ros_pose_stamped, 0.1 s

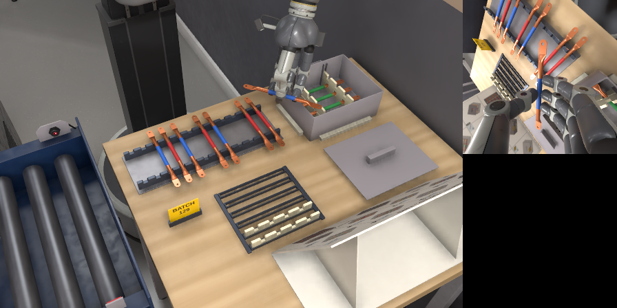R 526 154 973, 29 -37 -88, -55 69 -47, 4, tips 0 -15 175, 30 12 178, 0 12 178, -30 12 178. Base. Camera 1222 -352 1714, -58 30 -75, 47 88 -1
pose: {position: {x: 0.5255, y: 0.1537, z: 0.9731}, orientation: {x: -0.321, y: 0.915, z: -0.231, w: 0.077}}
gripper: {position: 0.0037}
thumb: {thumb_x: 0.0000, thumb_y: -0.0151, thumb_z: 0.1754}
index: {index_x: 0.0303, index_y: 0.0119, index_z: 0.1783}
middle: {middle_x: 0.0000, middle_y: 0.0119, middle_z: 0.1781}
ring: {ring_x: -0.0303, ring_y: 0.0120, ring_z: 0.1782}
base: {forward: 0.0000, left: 0.0000, turn_left: 0.000}

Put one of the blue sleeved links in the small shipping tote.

pose: {position: {x: 0.5386, y: 0.2066, z: 0.9780}, orientation: {x: -0.459, y: 0.853, z: -0.220, w: 0.119}}
gripper: {position: 0.0000}
thumb: {thumb_x: 0.0000, thumb_y: 0.0000, thumb_z: 0.1685}
index: {index_x: 0.0303, index_y: 0.0039, index_z: 0.1753}
middle: {middle_x: 0.0000, middle_y: 0.0039, middle_z: 0.1752}
ring: {ring_x: -0.0303, ring_y: 0.0040, ring_z: 0.1752}
base: {forward: 0.0001, left: 0.0000, turn_left: 0.000}
